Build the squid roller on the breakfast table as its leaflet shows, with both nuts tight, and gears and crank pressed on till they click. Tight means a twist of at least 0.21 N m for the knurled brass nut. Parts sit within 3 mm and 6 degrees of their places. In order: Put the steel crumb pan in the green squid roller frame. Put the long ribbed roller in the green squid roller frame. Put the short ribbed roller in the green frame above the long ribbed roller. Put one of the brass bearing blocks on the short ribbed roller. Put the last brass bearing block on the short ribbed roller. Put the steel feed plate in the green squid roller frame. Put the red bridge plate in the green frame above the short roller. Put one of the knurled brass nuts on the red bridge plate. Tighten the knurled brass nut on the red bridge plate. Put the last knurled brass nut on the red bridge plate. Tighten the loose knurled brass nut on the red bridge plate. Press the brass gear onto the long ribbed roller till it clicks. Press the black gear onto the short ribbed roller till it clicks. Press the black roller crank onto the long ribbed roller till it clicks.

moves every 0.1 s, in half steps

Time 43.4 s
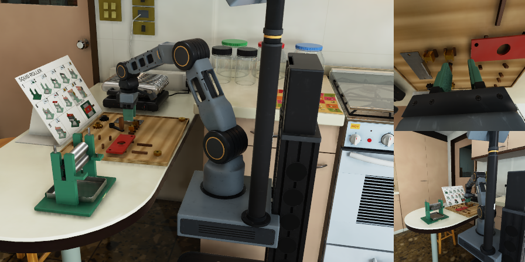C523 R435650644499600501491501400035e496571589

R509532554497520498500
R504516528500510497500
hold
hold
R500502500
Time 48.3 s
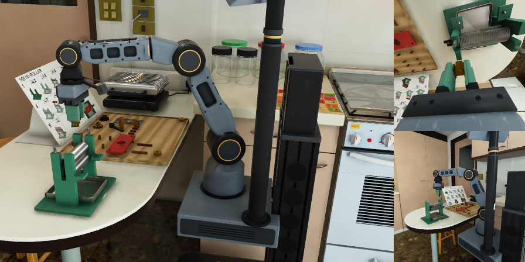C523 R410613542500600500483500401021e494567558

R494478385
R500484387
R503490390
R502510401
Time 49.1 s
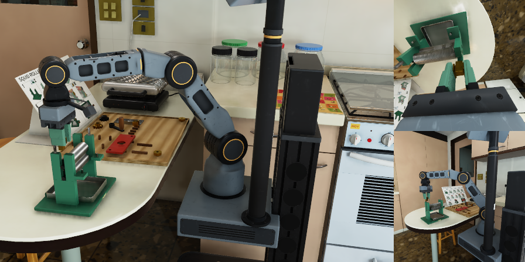C523 R409619510500600500483500401021e486574545

hold
hold
hold
R500500500
R500504500
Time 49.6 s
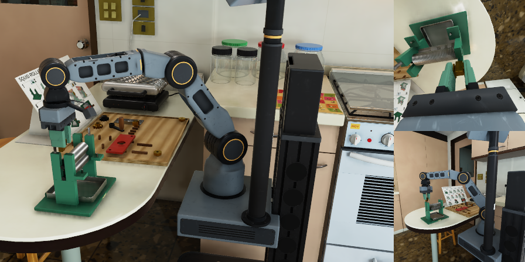C523 R409619510499600500483500401021e486573545

R501510498
R501512498500498500500
R500512500
R500510500
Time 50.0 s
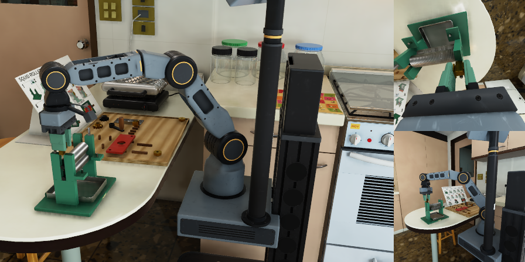C523 R409622510499600500484500401021e486573545

R500510500
R500510500
R500512500
R500512500
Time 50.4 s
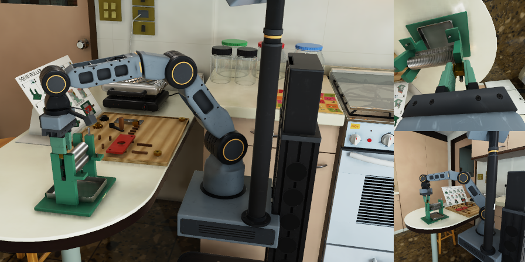C523 R409624510499600500484500401021e486573545

R500512500
R500512500
R502512501
R500510500
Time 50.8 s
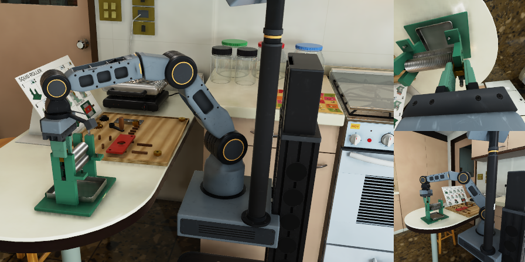C523 R409627510499600500484500401021e486573545

R500510500
R500512500
R502512501
R499510502
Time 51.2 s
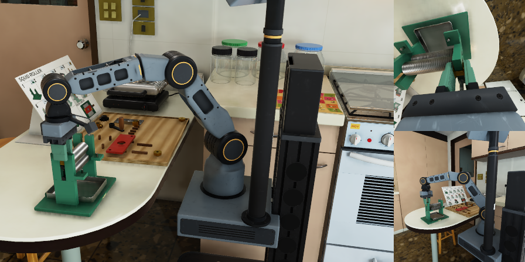C523 R409629510499600500484500401021e486574545

hold
R500502500
hold
hold
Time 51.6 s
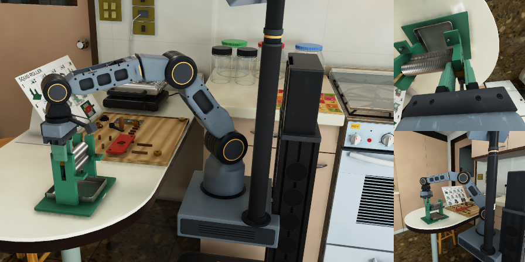C523 R409630510499600500484500401021e486574545

hold
R500502500500500500515
R500502500500500500513
hold
hold
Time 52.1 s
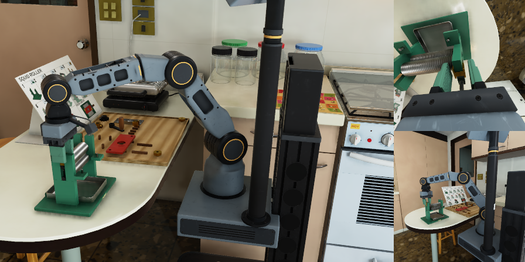C523 R409630510499600500484500401035e486574545

hold
hold
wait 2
R500476500
R499450502
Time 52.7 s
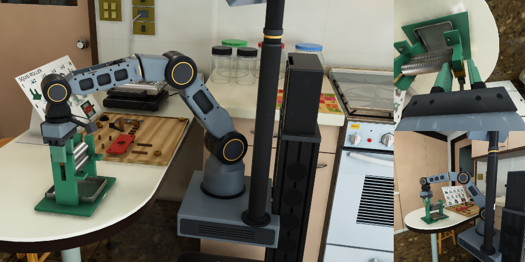C523 R409628510499600500484500401034e486574545

R501422506
R504412518500500500505
R511428551
R517454588
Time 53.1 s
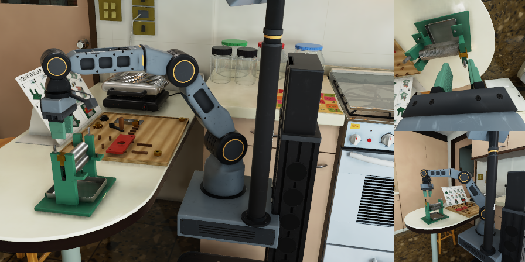C523 R410612515499600500484499401034e488572548

R521478608
R523490612500500500505
R525500614500500500497
R523506615
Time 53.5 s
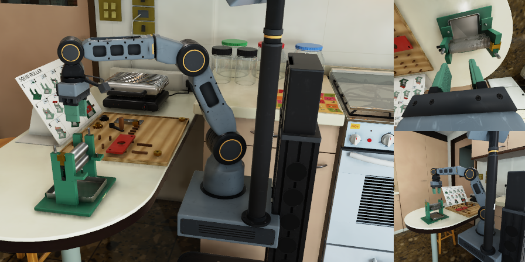C523 R413609535499600499484499401039e497566557

R523512615
R523518612
R524526611
R523530610
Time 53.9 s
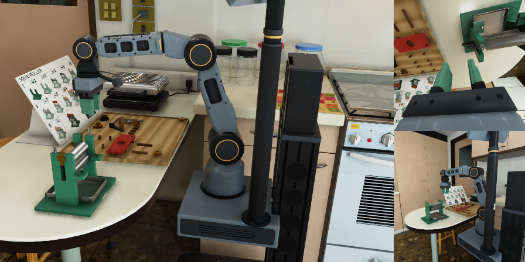C523 R418613562499600499484499401036e504564563

R522536607501498498500
R522540607
R522542607
R521542606
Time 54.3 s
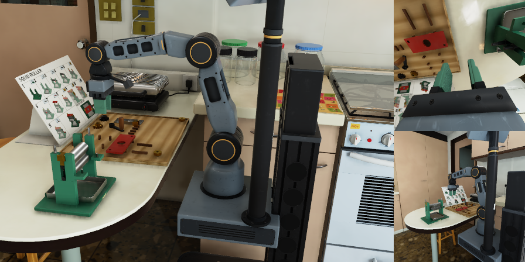C523 R423621584499600499485499401036e505563567

R521544606
R521544606
R522544607
R522544607
